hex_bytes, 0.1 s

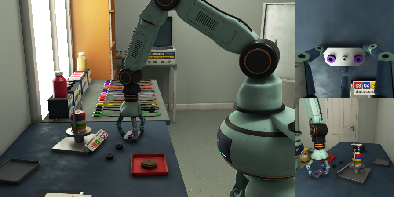R -68 501 1260, 0 100 0, -69 0 -73, 84, tips 0 -59 146, 50 29 147, -28 16 147. Base. Camera 516, 0 26 96, 100 0 0

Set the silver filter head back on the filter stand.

8008008008008008008B380082D8007D27E78008337E47F3800800800
